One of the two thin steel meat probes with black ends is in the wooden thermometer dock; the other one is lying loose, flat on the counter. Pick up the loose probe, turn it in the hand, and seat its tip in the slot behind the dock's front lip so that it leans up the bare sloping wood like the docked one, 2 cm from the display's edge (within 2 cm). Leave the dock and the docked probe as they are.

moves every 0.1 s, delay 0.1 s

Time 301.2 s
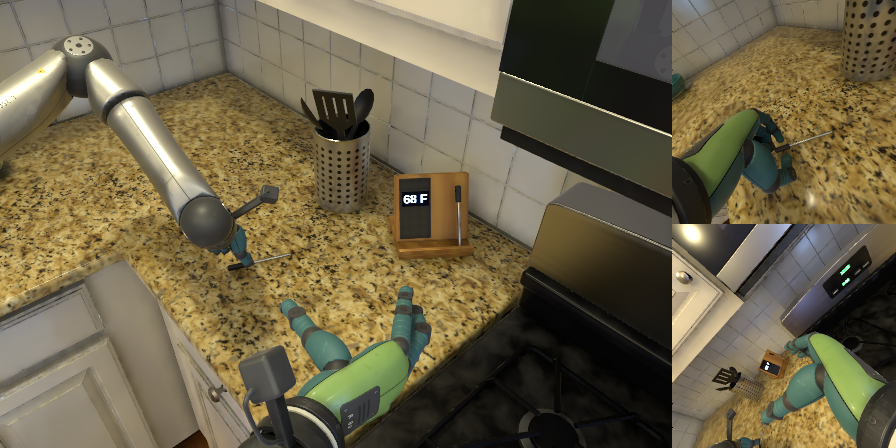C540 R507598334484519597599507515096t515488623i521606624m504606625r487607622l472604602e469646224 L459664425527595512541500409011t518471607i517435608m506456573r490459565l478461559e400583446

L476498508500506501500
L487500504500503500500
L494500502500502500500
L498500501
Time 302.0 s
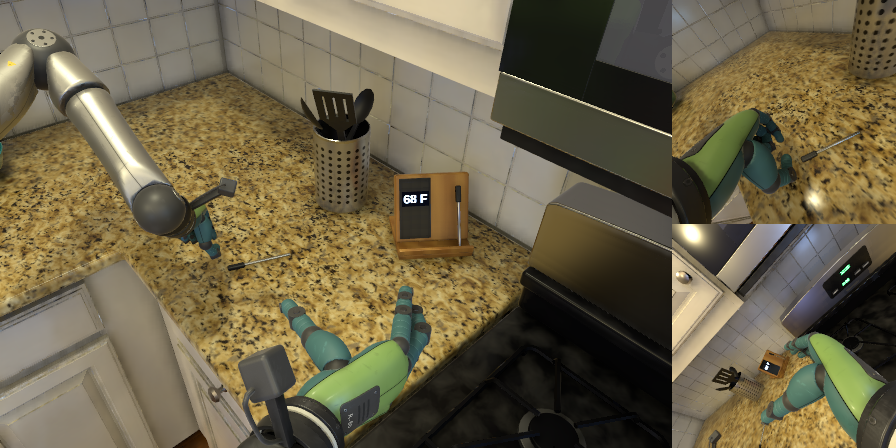C540 R507598334484519597599507515096t515488623i521606624m504606625r487607622l472604602e469646224 L448663429528596509531500405011t518471607i517435608m506456574r490459566l478461560e385583451

L513528506e515519498
L507531503e512522499
L503526501
L501518501
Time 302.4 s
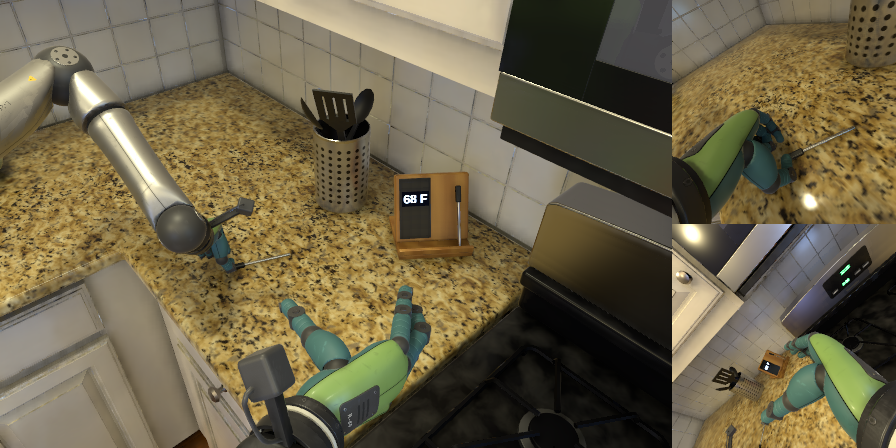C540 R507598334484519597599507515096t515488623i521606624m504606625r487607622l472604602e469646224 L452675431527596510533500406011t518471607i517435608m506456574r490459566l478461560e391589450

L500512500
L499511500t500501501e502510500
L499510502e500510500
Lt499503504
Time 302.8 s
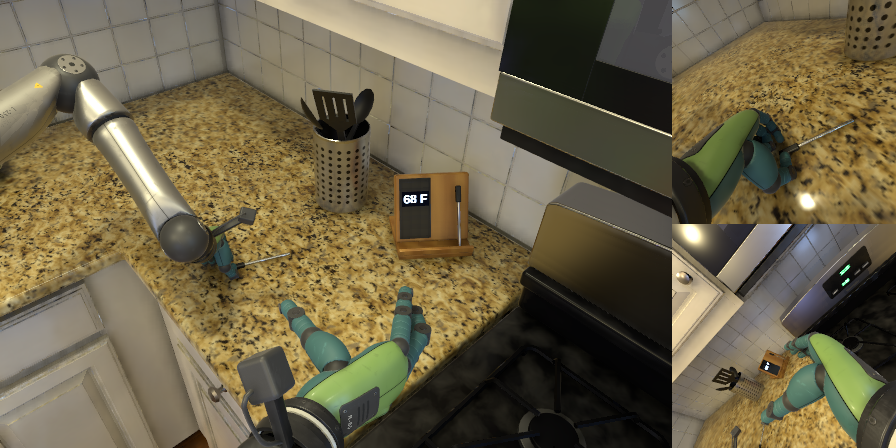C540 R507598334484519597599507515096t515488623i521606624m504606625r487607622l472604602e469646224 L453679430529595509533500405009t519469602i517435608m506456574r490459566l478461560e393593450

L498508502t498504506
L498508502
Lt497505507
L498505502
L498503502t497506508
Lt497506507
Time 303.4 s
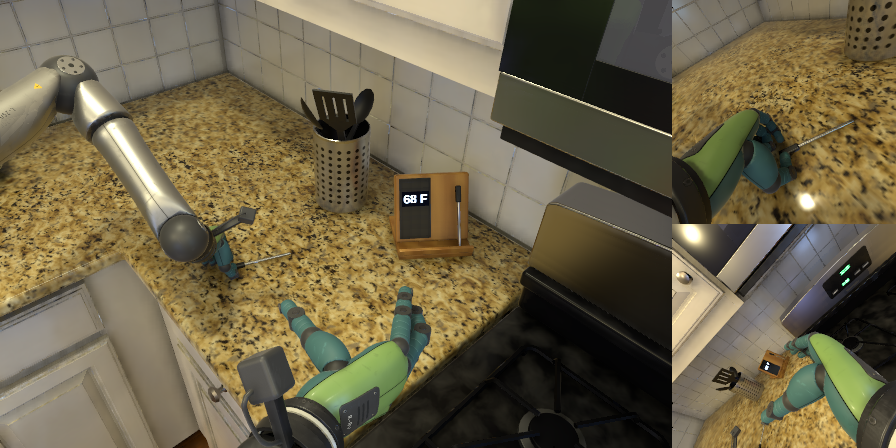C540 R507598334484519597599507515096t515488623i521606624m504606625r487607622l472604602e469646224 L453678431529595509533499405009t518469604i517435608m506456574r490459566l478461560e392593451

L499505501t497506506
hold
Lt497507506
hold
Lt498504504i500502500
Lt500498501i501505499
